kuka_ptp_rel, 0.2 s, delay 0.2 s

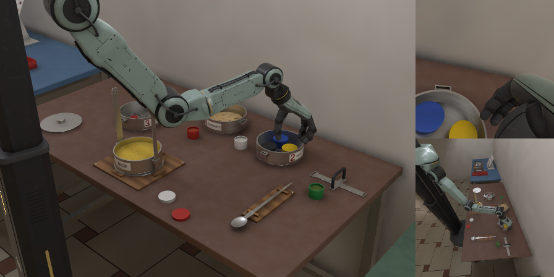R joints 5 30 72 -5 -72 13, 751 -58 101, -10 7 -99, 95 -30 -12, 63, tips 19 16 149, 27 97 150, 5 100 150, -16 98 145. Torso joints 713. Base. Camera -310 -1288 999, 45 75 -49, 85 -52 -2

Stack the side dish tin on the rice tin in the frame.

PTP_REL {A1 -0.78, A2 2.10, A3 -3.33, A4 -4.25, A5 -5.42, A6 16.63}
GRIP(33.6)
SET_thumb({thumb_x 0.0, thumb_y 6.4, thumb_z 0.0})
SET_index({index_x 0.0, index_y -4.7, index_z 0.0})
SET_middle({middle_x 0.0, middle_y -6.8, middle_z 0.0})
SET_ring({ring_x 0.0, ring_y -4.6, ring_z 0.0})
